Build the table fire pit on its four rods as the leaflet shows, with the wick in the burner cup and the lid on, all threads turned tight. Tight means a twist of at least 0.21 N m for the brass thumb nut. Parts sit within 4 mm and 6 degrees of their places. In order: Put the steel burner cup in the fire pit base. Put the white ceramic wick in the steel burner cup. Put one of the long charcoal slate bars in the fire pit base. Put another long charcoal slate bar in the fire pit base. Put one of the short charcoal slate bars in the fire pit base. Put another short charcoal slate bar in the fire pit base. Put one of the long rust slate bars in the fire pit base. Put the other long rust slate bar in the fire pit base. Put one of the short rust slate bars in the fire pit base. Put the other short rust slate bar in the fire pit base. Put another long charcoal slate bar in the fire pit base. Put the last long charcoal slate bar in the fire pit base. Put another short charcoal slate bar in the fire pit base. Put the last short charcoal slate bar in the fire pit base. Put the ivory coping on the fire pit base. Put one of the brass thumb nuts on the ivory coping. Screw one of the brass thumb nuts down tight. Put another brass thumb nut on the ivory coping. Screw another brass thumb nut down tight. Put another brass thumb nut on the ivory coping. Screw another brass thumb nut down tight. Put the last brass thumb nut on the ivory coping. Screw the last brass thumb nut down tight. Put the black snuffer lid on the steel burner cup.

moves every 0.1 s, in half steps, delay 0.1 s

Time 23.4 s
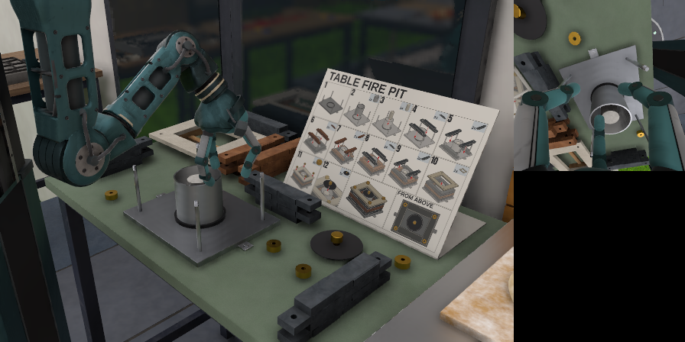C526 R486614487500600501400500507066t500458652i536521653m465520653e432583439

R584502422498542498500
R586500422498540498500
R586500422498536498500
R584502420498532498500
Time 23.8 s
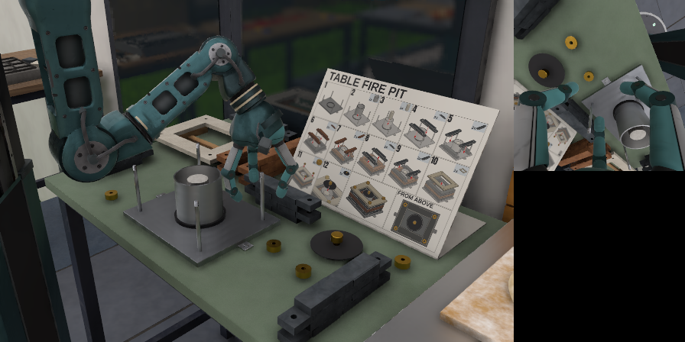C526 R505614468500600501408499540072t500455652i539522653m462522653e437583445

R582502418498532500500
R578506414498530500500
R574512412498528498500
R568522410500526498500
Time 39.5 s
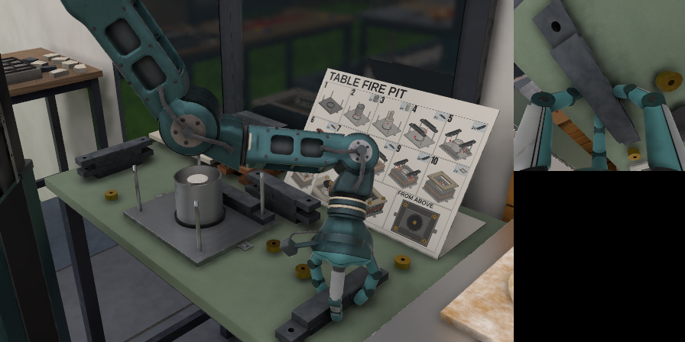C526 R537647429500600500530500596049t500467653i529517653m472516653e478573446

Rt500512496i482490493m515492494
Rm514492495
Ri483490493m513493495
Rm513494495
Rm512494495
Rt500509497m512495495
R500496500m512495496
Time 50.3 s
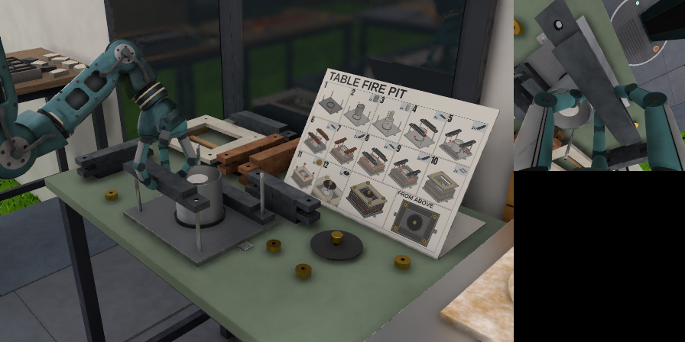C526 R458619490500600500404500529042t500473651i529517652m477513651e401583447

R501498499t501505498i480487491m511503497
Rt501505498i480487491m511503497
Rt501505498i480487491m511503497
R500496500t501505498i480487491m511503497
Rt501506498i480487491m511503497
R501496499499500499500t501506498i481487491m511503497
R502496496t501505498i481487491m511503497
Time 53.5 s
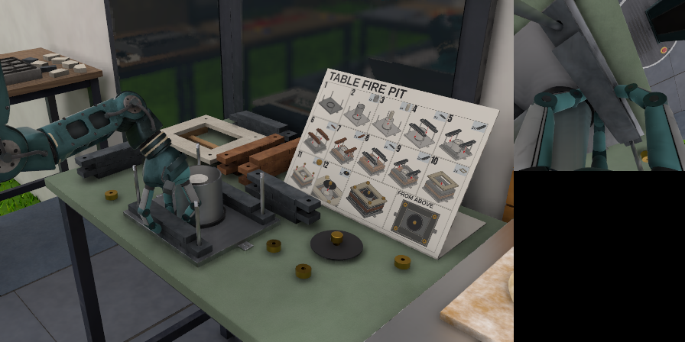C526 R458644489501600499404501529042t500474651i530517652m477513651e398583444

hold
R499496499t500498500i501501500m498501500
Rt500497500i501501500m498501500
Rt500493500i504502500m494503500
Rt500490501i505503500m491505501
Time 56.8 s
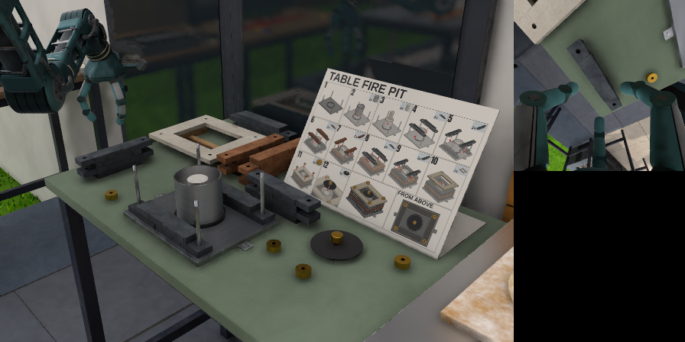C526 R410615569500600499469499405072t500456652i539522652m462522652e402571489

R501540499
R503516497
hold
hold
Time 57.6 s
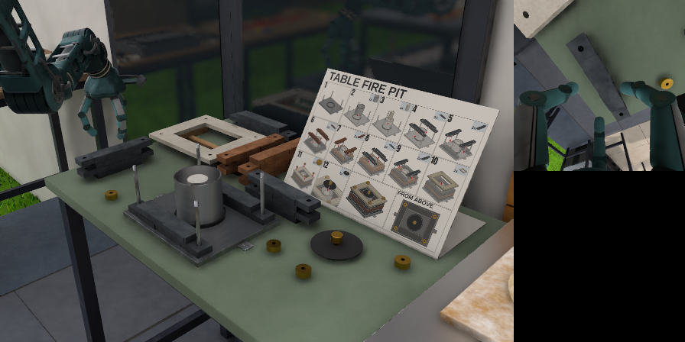C526 R409624571500600500471500404072t500456652i539522652m462522652e402572488

R497562494
R499552499t500503500i498499500m502499500
R501542499t500508500i493496500m507496500
R503532497t500512500i490494500m510494500
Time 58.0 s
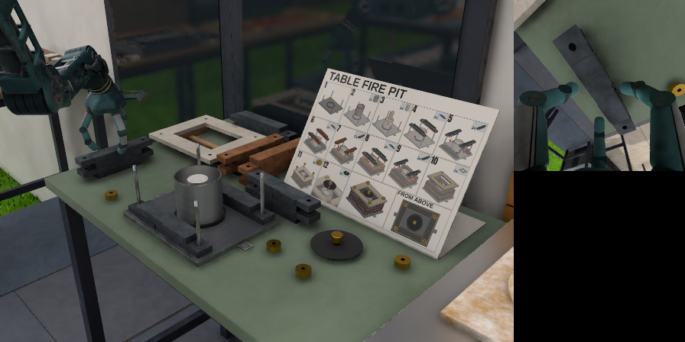C526 R408634570500600500471500404072t500456652i539522652m462522652e401572487

R504518496t500512500i490494500m510494500
Rt500511500i490494500m510494500
Rt500502499i497498499m503498499
Rt500505497i491495496m508496496
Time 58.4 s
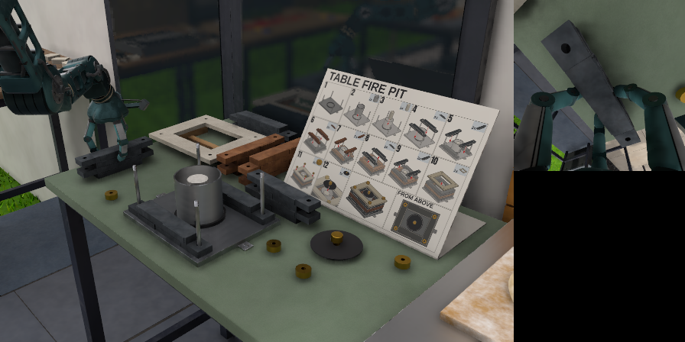C526 R409639570500600500471500404050t500468653i529517653m471517652e401572487

Rt500510495i485491493m513492493
hold
Rm512493495
hold
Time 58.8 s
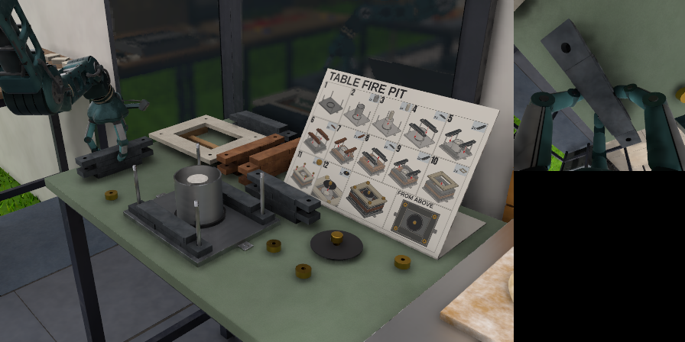C526 R409640570500600500471500404044t500471651i529517652m475514650e401572487

hold
R501476499
R503448497499502501500
R516416499501512501500i484491494
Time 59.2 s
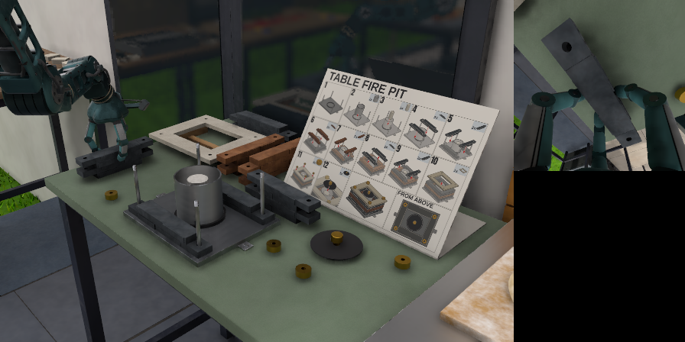C526 R409639569500600500471500404043t500472650i529517652m476514650e402572487

R533398494500526500500
R561404486500546500500
R582420482500564500500
R595442481499576499500
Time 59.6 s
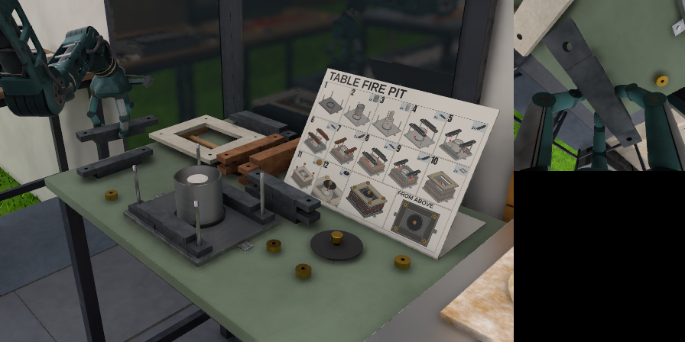C526 R415621568499600500454500411042t500473650i530517652m477513650e403573487

R599454482499580499500
R599470482497584500500
R596478485499584499500
R591484485499584499500
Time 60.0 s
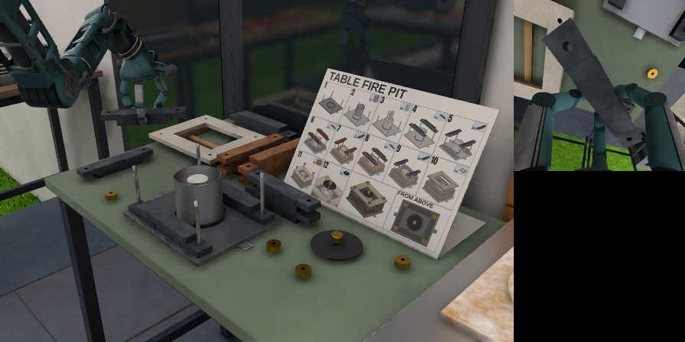C526 R433612564499600501418500443042t500473650i530517652m477513650e409569491

R588486485499584499500
R584490483499584499500
R580494485499582499500
R574496482499582499500
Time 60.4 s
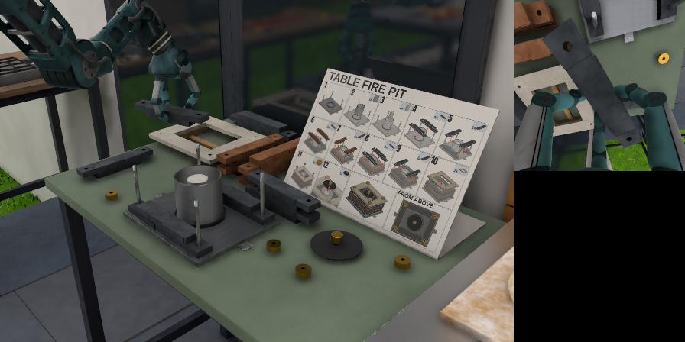C526 R454610561499600500400499507042t500473650i530517652m477513650e417562499

R570496480500582500500
R563496479500582500500
R557496476500582500500
R550494471500584500500
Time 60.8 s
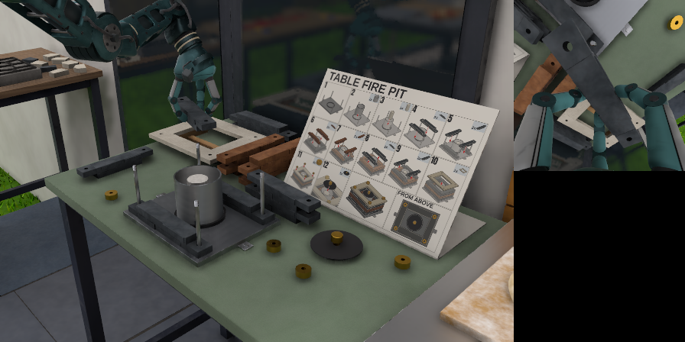C526 R468610557499600500421499562042t500473650i530517652m477513650e428551507

R545496468501584499500
R542498471506582497500
R539502477510582496500
R539502480514582495500
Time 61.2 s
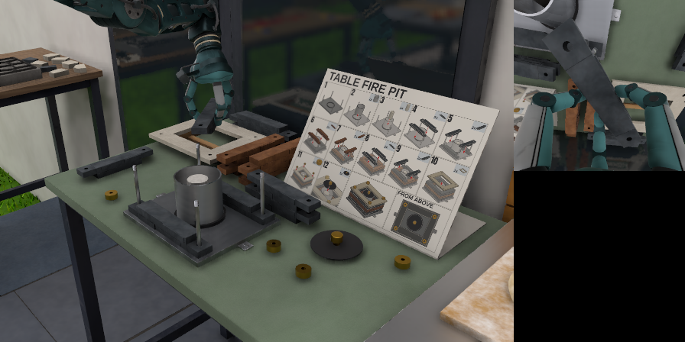C526 R477610551500600501463499593042t500473650i530517652m477513650e439536511

R537502484517582495500
R534504481517582498500
R533502479514582500500
R530500477511582503500
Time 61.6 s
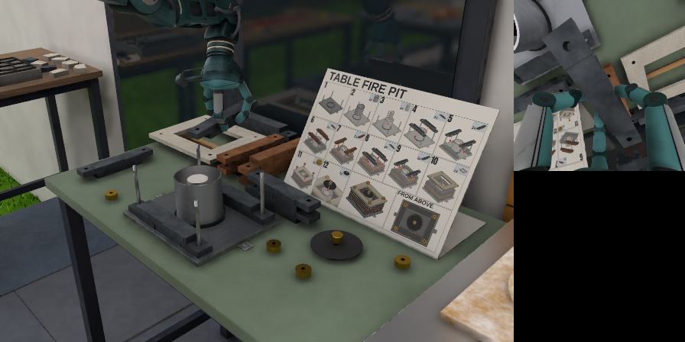C526 R486611547508599511527487595042t500473650i530517652m477513650e448532508

R529496478510582504500
R526496475508582509500
R525494474505582511500
R525494471503582511500
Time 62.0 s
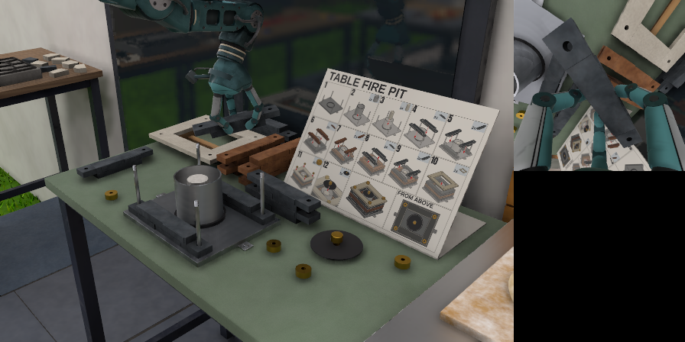C526 R492612543512599512576484563042t500473650i530517652m477513650e454533502

R525492471501580513500
R523494472504576510500
R523492475506570506500
R518496469504566504500
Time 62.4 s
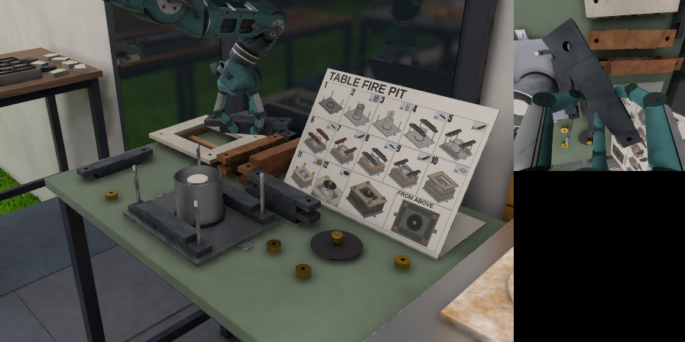C526 R497611537509599507599490511042t500473650i530517652m477513650e460535494

R511494462506566503500
R501496452507568502500
R486494436506572503500
R472490424504578507500
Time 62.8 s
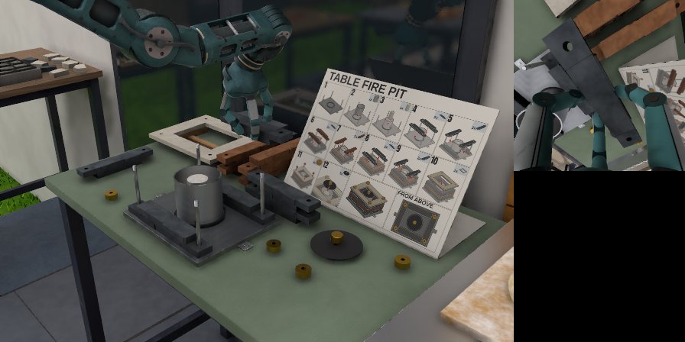C526 R499611529509599506593493463042t500473650i530517652m477513650e455552482

R455490413500580511500
R445490408498580513500
R441492407495580513500
R448496411497582511500
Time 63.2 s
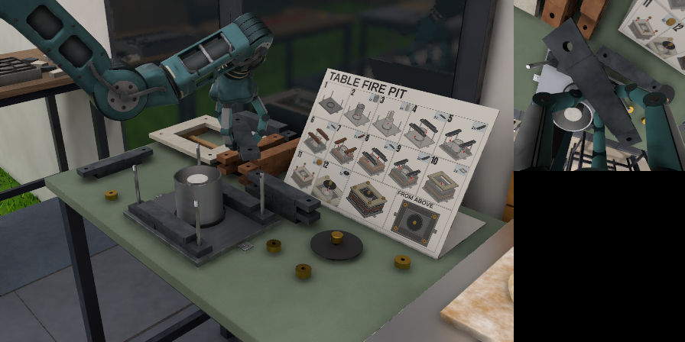C526 R491610512505600503559499419042t500473650i530517652m477513650e442569467

R465496417498584507500
R482498423499582501500
R498506438497572500500
R510516449499560501500
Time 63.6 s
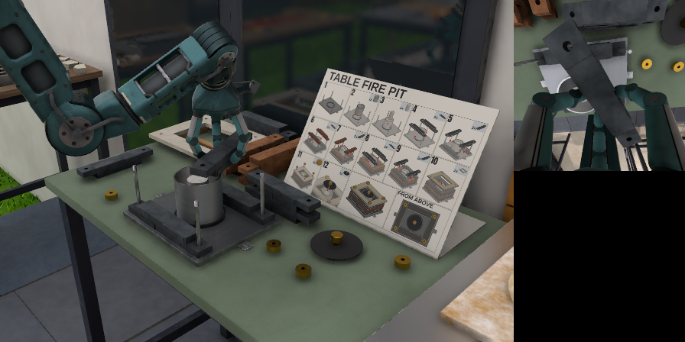C526 R483609495500600500504500400042t500473650i530517652m477513650e427578456

R512526466500542500500
R512528480499524499500
R506520492499510499500
hold
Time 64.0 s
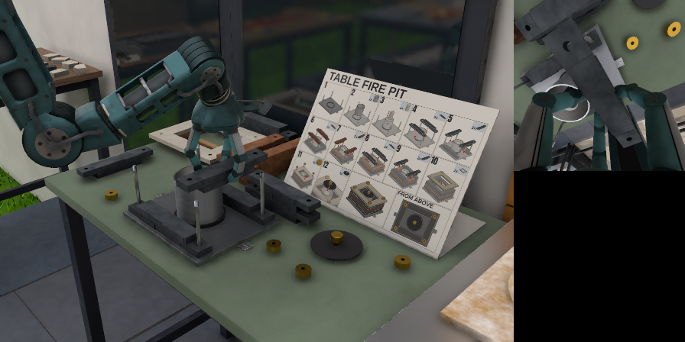C526 R485614487499600501473500404042t500473650i530517652m477513650e421580452

hold
hold
R506498497
R510502493500500497500
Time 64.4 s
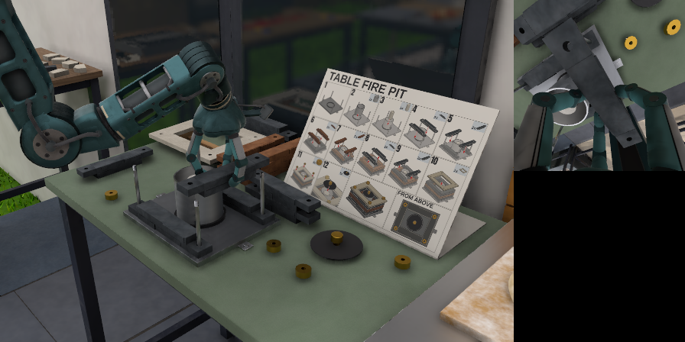C526 R485616486499600500471500404042t500473650i530517652m477513650e421580452

R511502492499500496500
R507504493
R504502496
R503504497
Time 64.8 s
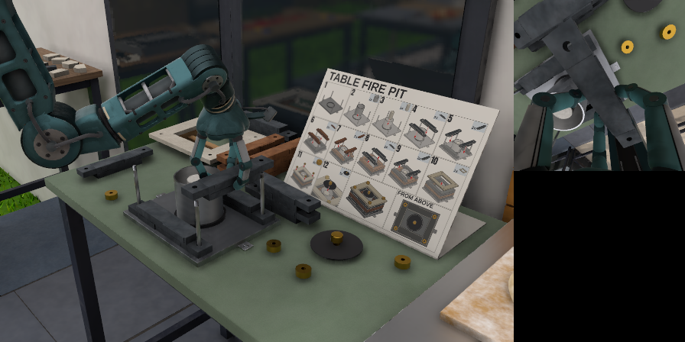C526 R487617485501600499471500404042t500473650i530517652m477513650e421580452

R501506499
R500512500
R499514499
R499512499
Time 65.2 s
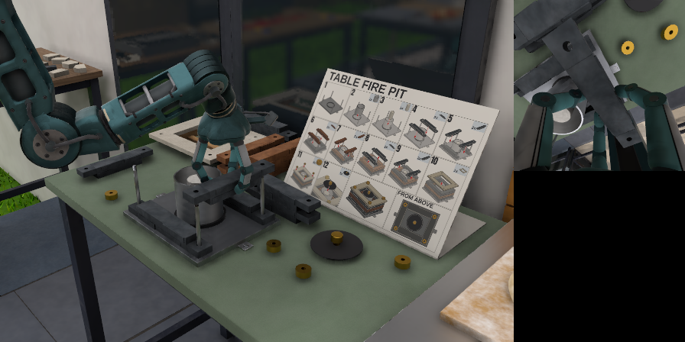C526 R488620485501600499471500404042t500473650i530517652m477513650e421580451

R500506500
hold
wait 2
R499500499
R499506499500498500500
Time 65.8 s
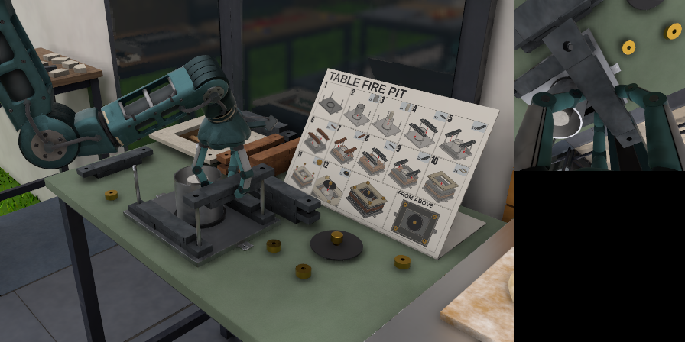C526 R488621485501600499471500404042t500473650i530517652m477513650e420580451

R499510499
R500508500
hold
hold
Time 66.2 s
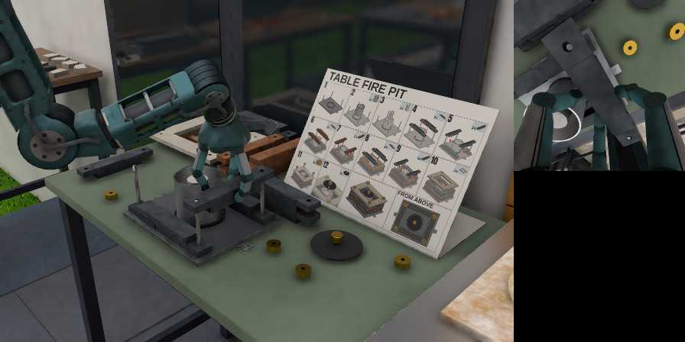C526 R488623485501600500472500404041t500474650i530517652m477513650e420580451

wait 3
R497500500
hold
R499498499
hold
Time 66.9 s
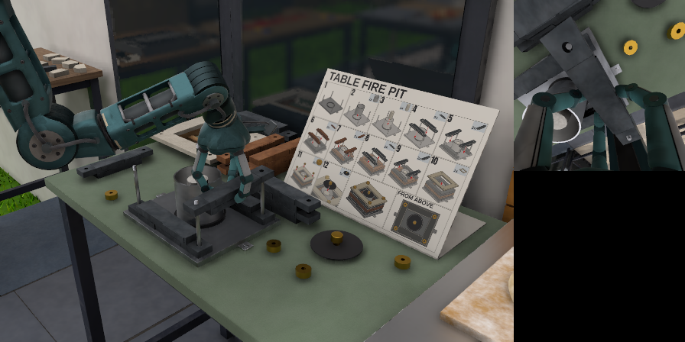C526 R488624485501600500472500404041t500474650i530517652m478513650e420581451

hold
R503498503494500503500
R504496504491502505500
R501496504
R497498503
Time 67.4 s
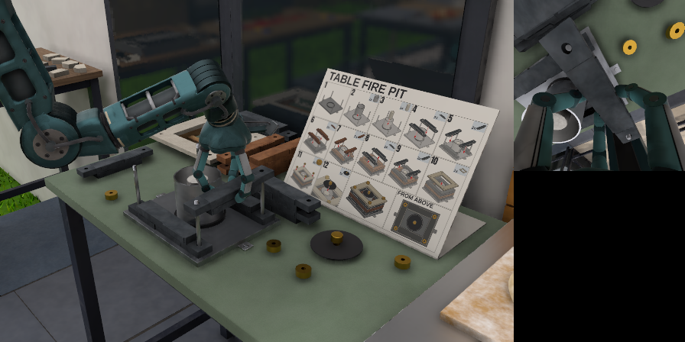C526 R488624485499600497471497404041t500474650i530517653m478513650e421580452

R494496503
R494496500
R496496496m507496497
R497498494
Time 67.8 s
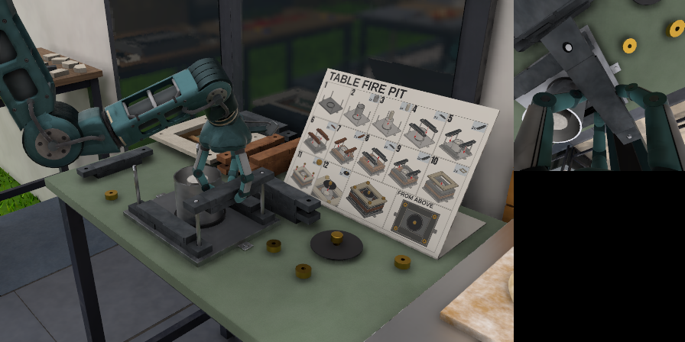C526 R488624485499600496471496404040t500474650i530518653m479512649e421580452

R502498496
R504498499
R503496500
R500496503
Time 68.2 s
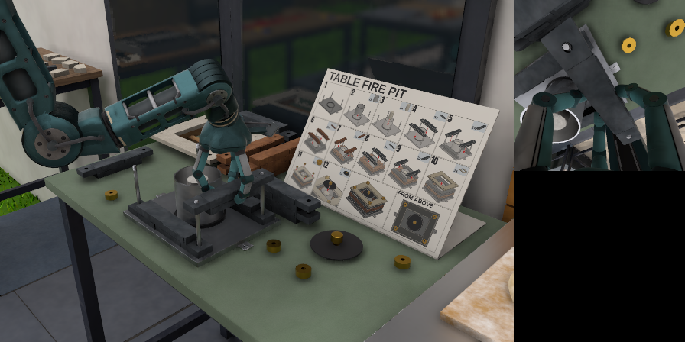C526 R488624484498600496471496404040t500474650i530517653m479512649e422580452

R499496501
hold
hold
R500522500
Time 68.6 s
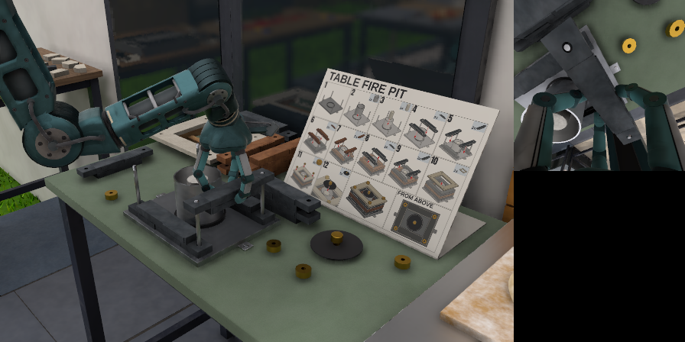C526 R488624485498600496471496404040t500474650i530517653m479512649e422580452

R500548500
R499564499
R501564499
R501558499
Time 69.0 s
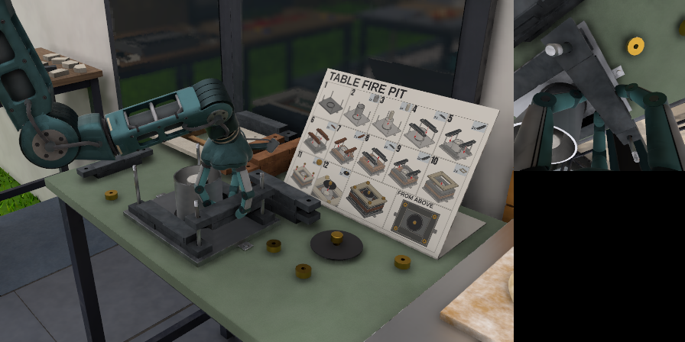C526 R488634485498600496471496404040t500474650i530517653m479512649e421580452

R501546499
R501530499
R500522497t500504499
Rt500500501i488493495m502499499
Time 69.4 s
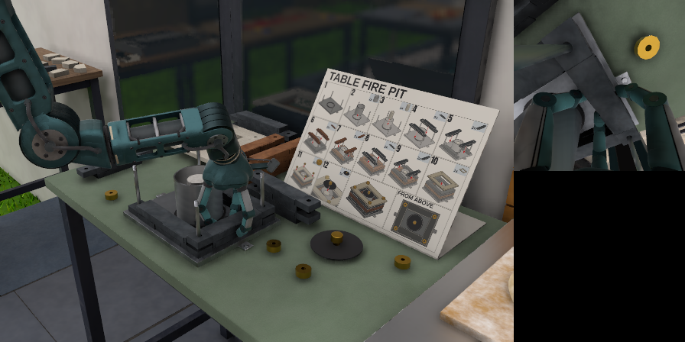C526 R488643484498600496471496404040t500474650i530517653m479512649e420580452

Rt500492502i497498499m494503502
R500498500t500487502i503502500m488507503
Rt500487502i504502500m487507503
Ri504502500m490506502
